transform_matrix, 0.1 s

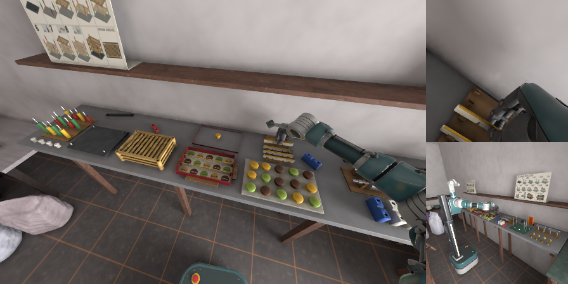R 668 -238 40, 5 -1 -100, 99 -11 5, 0, tips 15 38 124, 24 52 125, 7 53 125, -10 40 66, -21 39 60. Base. Head 9 46. Camera 134 8 542, 69 11 -72, 15 -99 0
matrix: 0.112 0.992 0.054 0.668 0.994 -0.111 -0.010 -0.238 -0.004 0.055 -0.999 0.040; gripper: 0.000; thumb: 0.015 0.038 0.124; index: 0.024 0.052 0.125; middle: 0.007 0.053 0.125; ring: -0.010 0.040 0.066; little: -0.021 0.039 0.060
base: 0.000 0.000 0.000
head: 0.149 0.798

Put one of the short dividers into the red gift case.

matrix: 0.033 0.998 0.054 0.658 0.999 -0.033 -0.004 -0.217 -0.003 0.054 -0.999 0.060; thumb: 0.016 0.050 0.120; index: 0.023 0.048 0.123; middle: 0.006 0.048 0.123; ring: -0.010 0.040 0.063; little: -0.021 0.039 0.057
